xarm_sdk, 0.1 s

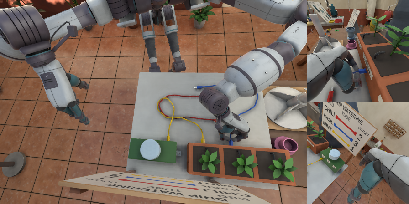R 645 -345 347, 0 0 -100, 100 0 0, 77, tips 22 -11 153, 22 120 155, 8 55 93. L 831 178 40, 47 -15 -87, -18 -98 7, 0, tips 24 -44 134, 27 -68 136, 9 -55 81. Base. Camera 865 -83 792, -36 -7 -93, 17 98 -14
right.set_servo_cartesian([645.0, -345.2, 346.6, -180.0, 0.0, 90.0])
right.set_gripper_position(554)
right.move_thumb(21.5, -10.6, 152.8)
right.move_index(21.8, 119.9, 154.8)
right.move_middle(8.4, 54.7, 93.0)
left.set_servo_cartesian([831.3, 177.9, 39.9, 175.1, -28.9, -7.8])
left.set_gripper_position(0)
left.move_thumb(23.5, -43.6, 134.1)
left.move_index(27.4, -67.6, 135.9)
left.move_middle(8.8, -55.3, 80.5)
base.move(0.0, 0.0, 0.0)

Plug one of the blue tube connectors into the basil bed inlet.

right.set_servo_cartesian([645.1, -344.2, 346.6, -180.0, 0.0, 90.0])
right.set_gripper_position(453)
right.move_thumb(21.5, 0.4, 153.8)
right.move_index(21.8, 108.9, 154.8)
right.move_middle(8.5, 54.3, 93.5)
left.set_servo_cartesian([831.3, 177.9, 40.9, 175.1, -29.1, -7.9])
left.set_gripper_position(67)
left.move_thumb(23.5, -34.6, 135.1)
left.move_index(25.4, -81.6, 134.9)
left.move_middle(8.8, -54.3, 90.5)
base.move(0.1, -0.1, 0.0)
